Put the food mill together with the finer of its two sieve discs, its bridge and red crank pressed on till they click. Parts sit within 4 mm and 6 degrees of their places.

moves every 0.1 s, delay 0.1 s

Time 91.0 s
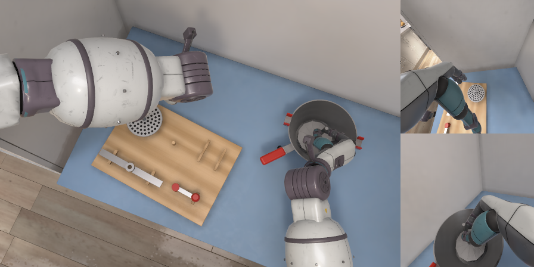C575 R589755320496574567600503502002t521541654i524571656m509556579e564723168 L475719337517597518598482502119t521513652i530370654m506370654e403610284

Rt501499500i500501500
Rt500495500i499505500m500500501
Rt500493499i499508499m500501504
Rt500496500m500499508
Rt500499500m500496507
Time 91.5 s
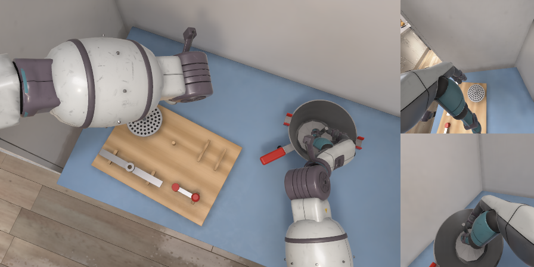C575 R589755320496574567600503502012t521535653i523578655m509556583e564723168 L475719337517597518598482502119t521514652i530370654m506370654e403610284

Rt500502500i500501500m500499507
R500498500t500499500i500503500m500500506
R500488500t500495500i499506500
R499475500t500492500i499509500
R495461499t500493500i499507500e504486502
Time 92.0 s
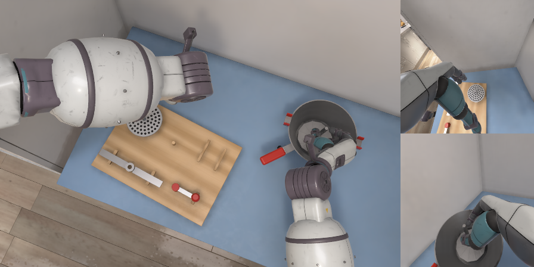C575 R589752320496574567600503502016t521532653i523583655m509554592e564722168 L475719337517597518598482502119t521513652i530370654m506370654e403610284

R488455498e504485502
R472466495500498500500m500500501e503489500
R456485493499495500500e502495496
R447501492499494499500e500502496
R446507492499494499500e499504497
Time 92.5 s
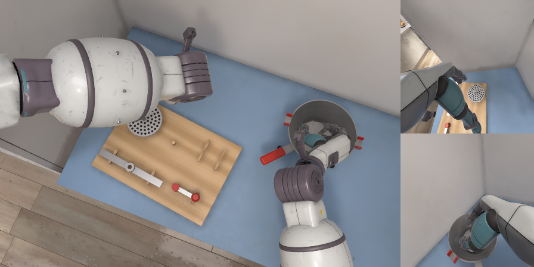C575 R576737318494575566600503506024t521527653i522589655m509554593e566717168 L474719337517597518598482502119t521513652i530370654m506370654e403610284

R445512491499494500500e498506499
R446513491498495500500e498507501
R445512491499495500500e497509503
R445511491499494500500e497509505
R445512490499494500500e496510506
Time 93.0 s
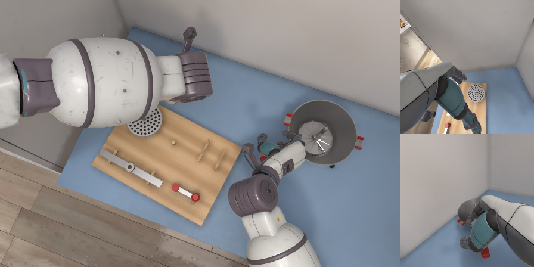C575 R545742314489575565599502516024t521527653i522589655m509554593e565721168 L475719337517597518598482502119t521514652i530370654m506370654e403610284

R445512490498494500500e496511509
R446511491499495500500e495511512
R446512490499495500500e494513513
R446511490499495499500e493514515
R445511490498494500500e492515517
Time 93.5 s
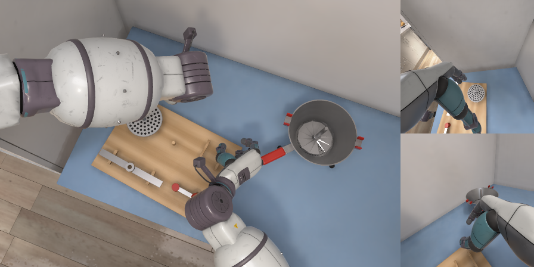C575 R520748309484576563597501523024t521527653i522589655m509554593e563726172 L475719337517597518598482502119t521514652i530370654m506370654e403610284

R446512490498494500500e490516519
R446512490499495500500e489517521
R447512489499495499500e487518523
R447513489499495499500e486519524
R447513489499495500500e484520524
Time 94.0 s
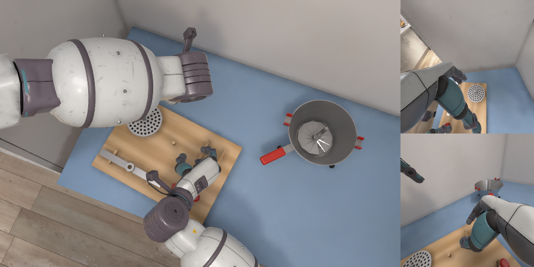C575 R493754304480578559595500532024t521527653i522589655m509554593e558734182 L475719337517597518598482502119t521514652i530370654m506370654e403610284

R446513489499495500500e481520527
R446513489499495500500e479521527
R447514489499495499500e477521528
R447515489499495500500e475522528
R448515489499495500500e474522527
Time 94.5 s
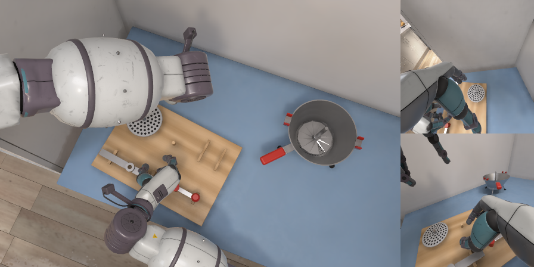C575 R462761298475579557591500541024t521527653i522589655m509554593e545747198 L475719337517597518598482502119t521514652i530370654m506370654e403610284

R453517490499495500500e475521523
R461518491499496499500e478518517
R476519494e485514507
R490518498499499500500e493509498
R498513500e499505495
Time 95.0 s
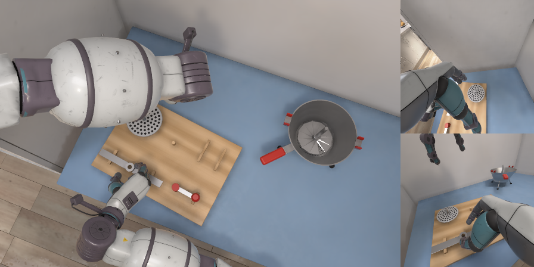C575 R446770294473580554589500545024t521527653i522589655m509554593e536755205 L474719337517597518598482502119t521514652i530370654m506370654e403610284

Re501502497
hold
hold
hold
R501507504
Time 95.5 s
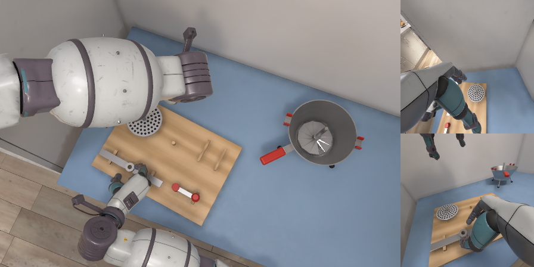C575 R446771295472580554589500546024t521527653i522589655m509554593e536756205 L475719337517597518598482502119t521514652i530370654m506370654e403610284

R501515508
R500518509500499500500e500503496
R499517508e500502498
R498514507e499503499
R497512506e497505500
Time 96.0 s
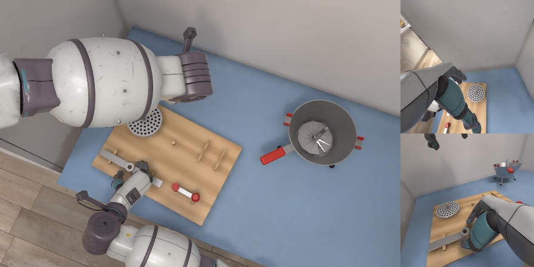C575 R446779298472580553589500547024t521527653i522589655m509554593e535757203 L475719337517597518598482502119t521514652i530370654m506370654e403610284

R498507504e498503500
Re499501499
hold
Rt500502500i500499500
Rt500505500i500496500
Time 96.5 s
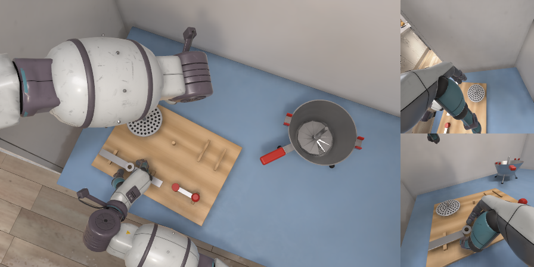C575 R445781299472580553588500547024t521527653i522589655m509554593e535758203 L475719337517597518598482502119t521514652i530370654m506370654e403610284

Rt500505500
Rt500505500i500496500
Rt500504500i501495500
Rt500504500
Rt500504500i501495500
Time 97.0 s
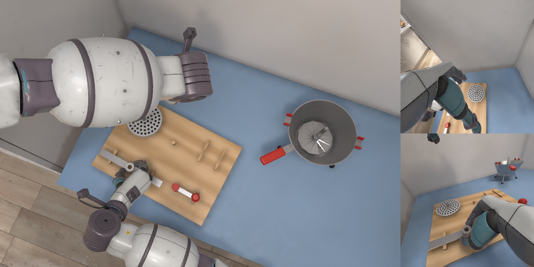C575 R445781299472580553589500547014t522534653i523583655m509554593e535758203 L475719337517597518598482502119t521514652i530370654m506370654e403610284

Rt500504500i500496500
Rt500502499i500498499
Rt501507498i501493498m500500497
Rt501512497i502488497m500499496
Rt501513497i502487497m500499496
Rt501514497m500500496
Rt501514496i502487496m500500496
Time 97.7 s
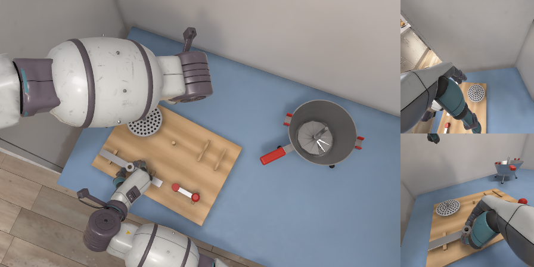C575 R445781299472580553589500547010t522537653i524580655m509553589e535758203 L475719337517597518598482502119t521514652i530370654m506370654e403610284

Rm500500496
Rm500500496
hold
Rm500500496
R500494499t502522493i503479493m500501497
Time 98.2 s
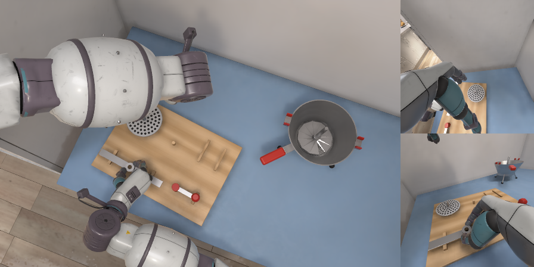C575 R445781300472580553589500547010t522537653i524580654m509554583e535758203 L475719337517597518598482502119t521514652i530370654m506370654e403610284

R500484499t503532488i505470488
R505471501t504532488i505469488m500502498e505489509
R513459503t505528490i505472489e513481508
R527458504500499500500t507531489i506469488e522473498
R542466507e532471481
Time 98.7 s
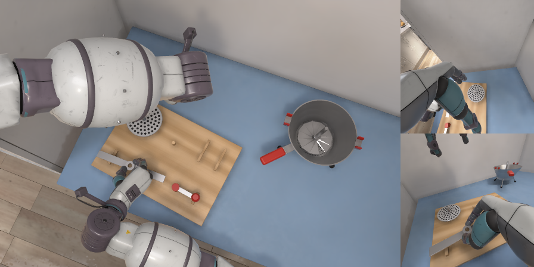C575 R448768300472580554588500547009t519539652i526579655m509556579e539751205 L474719337517597518598482502119t521514652i530370654m506370654e403610284

R553476508500498500500i499469487e536469469
R557481509t511529489i493470487e537469462
R557481509501498500500t515528490e533468461
R557482509501498500500t516530489i501469487e529469460
R557483509500498500500e525470461
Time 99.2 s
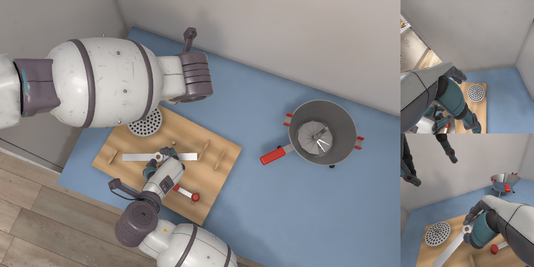C575 R475757304470580553587500549006t516540652i532578655m509556579e555736188 L475719337517597518598482502119t521514652i530370654m506370654e403610284

R558483509e521471463
R558483509500499500500i506470488e519473464
R558485509501498500500e516475465
R558485510501498500500e513476469
R558486509500498500500t504531488i498468486e510478473
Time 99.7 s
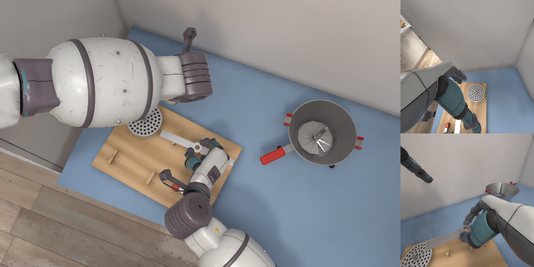C575 R504749308469580552585500552009t525539653i532578655m509556579e564722171 L475719337517597518598482502119t521514652i530370654m506370654e403610284

R558486509e508480477
R558487509501498500500e506483479
R558488510i505471488e505484482
R559489509501499500500e504486485
R559490509500499500500e503488491
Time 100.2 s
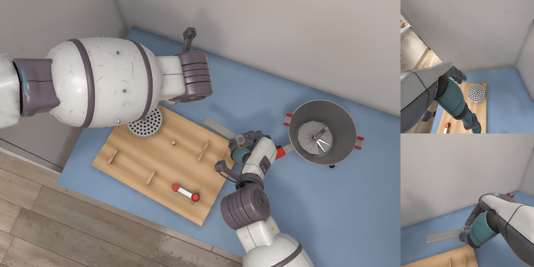C575 R531743312467580551584500555009t528538653i523578654m509556579e567715162 L475719337517597518598482502119t521514652i530370654m506370654e403610284

R559491509500498500500t501532488e503489492
R559491510e502491497
R559491510501499500500e502491500
R558493510501499500500t500532488i505470488
R559493510501498500500
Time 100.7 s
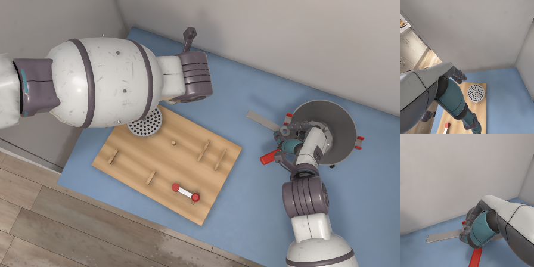C575 R564739317465580549582501558009t527538653i523579654m509556579e568709160 L475719337517597518598482502119t521514652i530370654m506370654e403610284

R556495509
R551498508500499500500
R538504506
R521512504500500499500
R508514501t501531488
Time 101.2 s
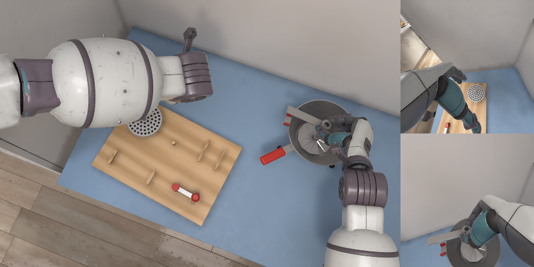C575 R587737321463579548580501560009t526538653i523579654m509556579e568709165 L475719337517597518598482502119t521514652i530370654m506370654e403610284

R501508500
hold
R499500500t500531488
hold
hold
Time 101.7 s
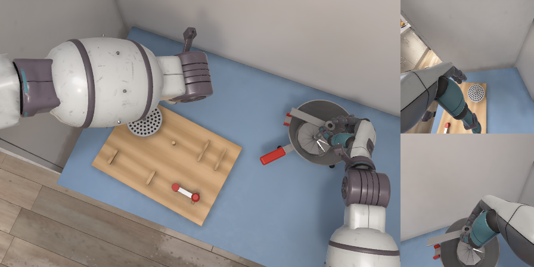C575 R589741321464580548580500560009t525538653i523579654m509556579e568710165 L475719337517597518598482502119t521514652i530370654m506370654e403610284

hold
R499500499500499499500
R499502499500498497500
R499504500500497496500
R500505500500498496500
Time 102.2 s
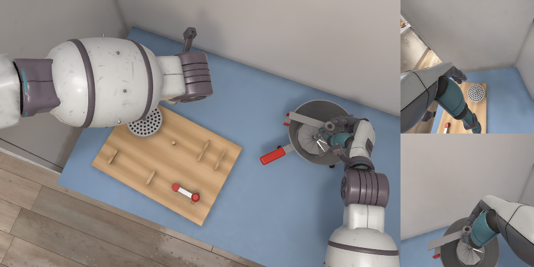C575 R589742321465581548579498561009t522538653i523579654m509556579e568711165 L475719337517597518598482502119t521514652i530370654m506370654e403610284

R500505500
R500505500500499499500
R500504500e500498500
R500504500
R500504500
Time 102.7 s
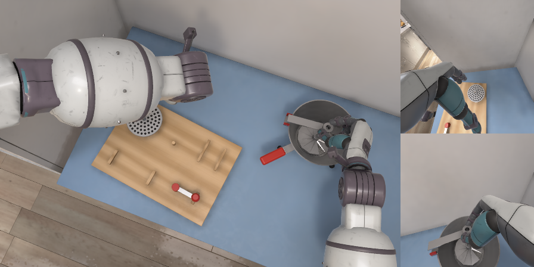C575 R589745321466582547578496563009t522538653i523579654m509556579e567711165 L475719337517597518598482502119t521514652i530370654m506370654e403610284

R500507499
R500506500
R500505500
R500504500
R500504500
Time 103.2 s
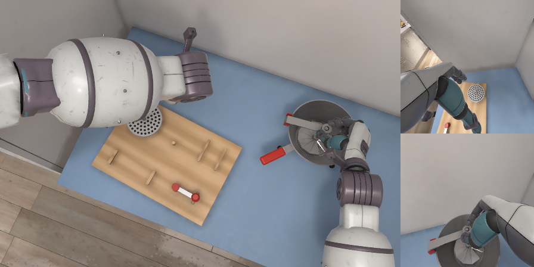C575 R589748321466582547578496563009t522538653i523579654m509556579e567712165 L475719337517597518598482502119t521514652i530370654m506370654e403610284

R500504500
R500505500
R500505500
R500507500
R500509500
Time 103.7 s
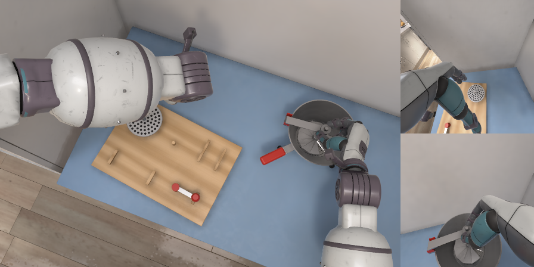C575 R589749321466582547578496563009t522538653i523579654m509556579e567712165 L474719337517597518598482502119t521514652i530370654m506370654e403610284

R500500500
Rt502531488i506469487
hold
R500500500
hold
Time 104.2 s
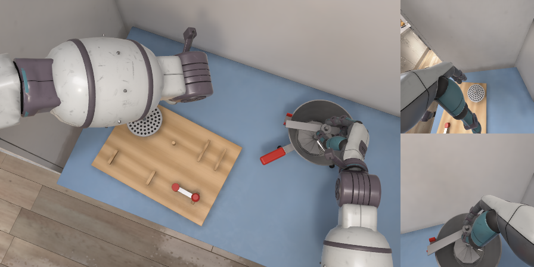C575 R589750321466582547578496563006t521540652i533577654m509556579e567713165 L475719337517597518598482502119t521514652i530370654m506370654e403610284

Rt507529489i494471487
hold
Rt510529489
Rt511529489i494470486
hold
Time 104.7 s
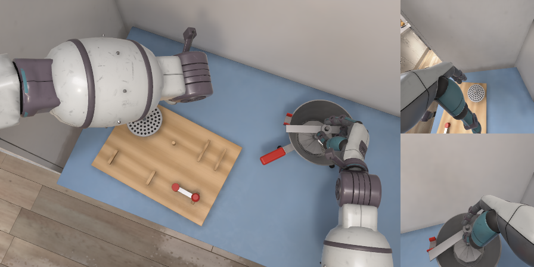C575 R589750321466582546578497563005t518541652i535576654m509556579e567712165 L475719337517597518598482502119t521514652i530370654m506370654e403610284

Rt513529489
Ri499470487
hold
R500500499500502500500t514530488
R500498499499503500500
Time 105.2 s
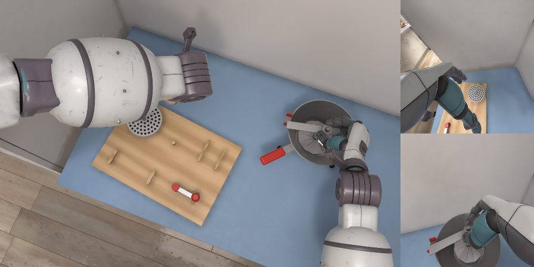C575 R589749321466582547578496563007t520540652i528577654m509556579e567712165 L475719337517597518598482502119t521514652i530370654m506370654e403610284

R500498500498505501500t511530488i502471487
R499498500498506501500
R498499500498506501500t503530488i499470487
R500498500498507501500t498526490i494476490
R500501500501498500500t497517493i495486494
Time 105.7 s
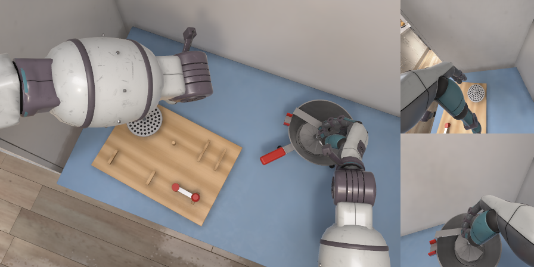C575 R588749321469583547583499556000t527552649i533563650m509556579e567712166 L474719337517597518598482502119t521514652i530370654m506370654e403610284

Rt499519493i497484493
R502502499t501520492i500481491
Rt503520492i501480491
hold
Rt505521491i504478490
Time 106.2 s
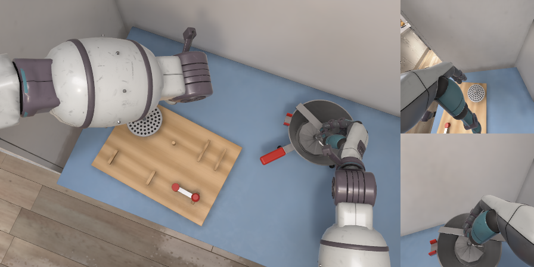C575 R588748321468582547581498558000t519553649i525564652m509556579e567712165 L474719337517597518598482502119t521514652i530370654m506370654e403610284

R501502499t506523490
R501500500t503491504i499507503m499498514
Ri499504503
Ri500502502
Rt501510497i501493497m500501501
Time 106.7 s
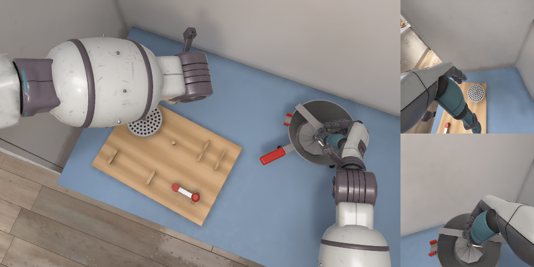C575 R589748321468582547581498558000t522545653i525569655m508554592e567712165 L475719337517597518598482502119t521514652i530370654m506370654e403610284

Rt502524491i503480491m501500496
Rt503527489i504478489
Rt501512494i502490494m500499499
Rt500491500i499510501m500500503
Rt499475502i496524503m500501504
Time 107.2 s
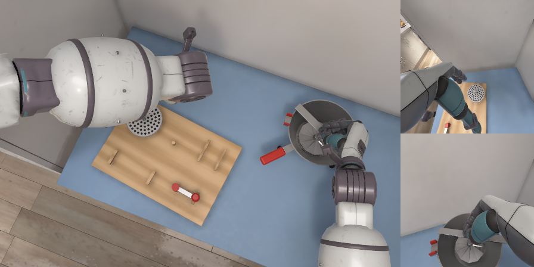C575 R588748321468582547581498558000t522551651i526565652m509554589e567712166 L474719337517597518598482502119t521514652i530370654m506370654e403610284

Rt499474502i497525503m500501503
Ri498516501
Rt500494500
Rt500499500
Ri499500500
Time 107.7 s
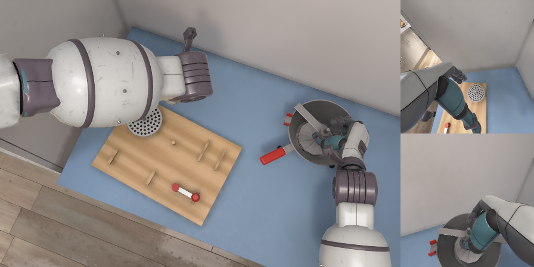C575 R589748321468582547581498558027t521525653i522591655m509555593e567712165 L475719337517597518598482502119t521514652i530370654m506370654e403610284

Rt501501501i500499500
hold
Rt500501500
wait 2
R503506497500500501500
R505510494501499503500
R505513494i500499499
R503511497
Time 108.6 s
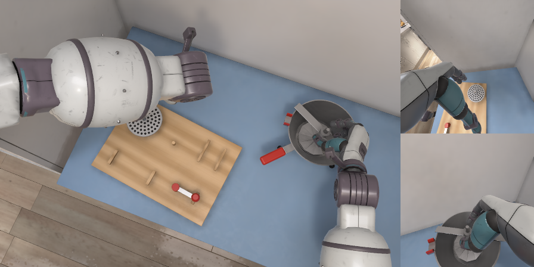C575 R590751320466581548581500559026t521526653i522590655m509555593e567713164 L475719337517597518598482502119t521514652i530370654m506370654e403610284

Ri500499500
hold
R500500500
Rt500503500i500498500
Rt500504500i500495500
